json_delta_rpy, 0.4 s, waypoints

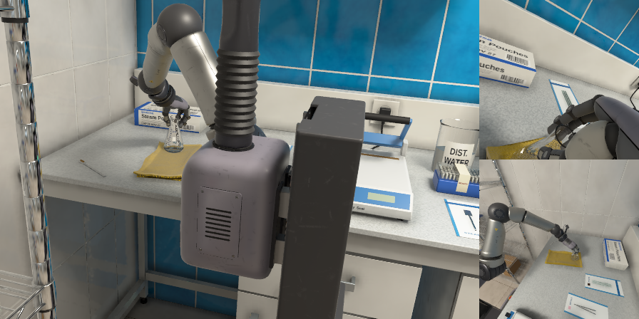R 378 -534 95, 24 -30 -92, -56 -82 12, 17, tips 13 25 104, 18 53 105, 4 57 106, -10 51 103. Camera -132 692 481, 22 -91 -35, -96 -26 6

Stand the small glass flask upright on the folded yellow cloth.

{"arm": {"position": {"x": 5.9, "y": -5.7, "z": -2.5}, "rotation": {"roll": 3.8, "pitch": 4.2, "yaw": 0.0}, "grip": 0.02, "thumb": {"thumb_x": 0.1, "thumb_y": 9.7, "thumb_z": -3.0}, "index": {"index_x": -0.2, "index_y": -3.2, "index_z": -0.9}, "middle": {"middle_x": 0.5, "middle_y": -7.6, "middle_z": -2.5}, "ring": {"ring_x": 0.0, "ring_y": -0.5, "ring_z": -0.1}}}
